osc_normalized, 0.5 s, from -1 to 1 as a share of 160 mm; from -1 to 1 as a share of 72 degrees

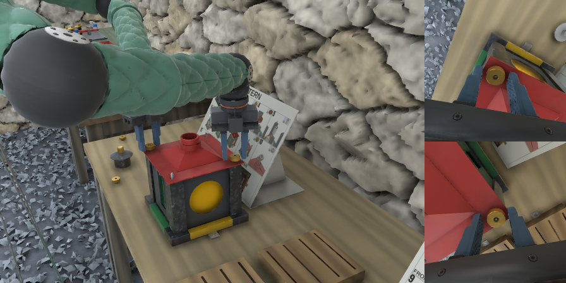R 690 -448 197, 0 -1 -100, 91 -41 0, 36. L 525 -280 197, 0 0 -100, 97 24 0, 36. Camera 250 -1221 660, 40 81 -43, 89 -46 -4

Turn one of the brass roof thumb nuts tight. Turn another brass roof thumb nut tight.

[0.004, -0.003, 0.003, 0.002, 0.001, 0.348, 1.00, -0.001, -0.003, -0.004, 0.000, -0.003, 0.759, 0.35]
